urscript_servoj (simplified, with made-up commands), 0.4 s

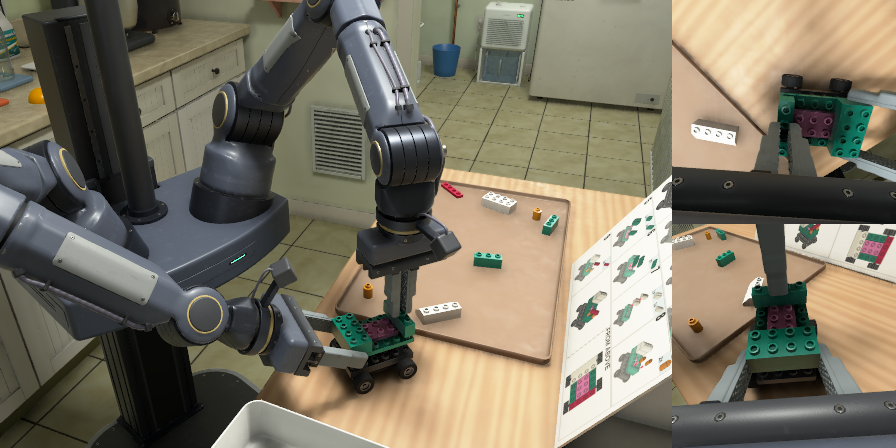R joints 27 51 34 109 64 15 -141, 512 -13 57, 34 80 -49, 92 -39 0, 63. L joints -17 48 4 76 -25 65 9, 543 62 95, 0 0 -100, -39 -92 0, 8. Torso joints 522. Base. Camera 936 -464 609, -60 62 -51, 72 69 -1
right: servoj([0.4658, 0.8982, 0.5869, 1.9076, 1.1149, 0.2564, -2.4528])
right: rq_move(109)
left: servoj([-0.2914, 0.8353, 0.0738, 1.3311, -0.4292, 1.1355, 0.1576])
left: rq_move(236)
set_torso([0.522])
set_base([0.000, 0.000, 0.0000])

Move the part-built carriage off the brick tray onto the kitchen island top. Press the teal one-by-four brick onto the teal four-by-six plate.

right: servoj([0.4602, 0.8998, 0.5793, 1.9056, 1.1120, 0.2548, -2.4482])
right: rq_move(132)
left: servoj([-0.2885, 0.8474, 0.0710, 1.3376, -0.4320, 1.1172, 0.1607])
left: rq_move(255)
set_base([0.000, 0.000, -0.0002])
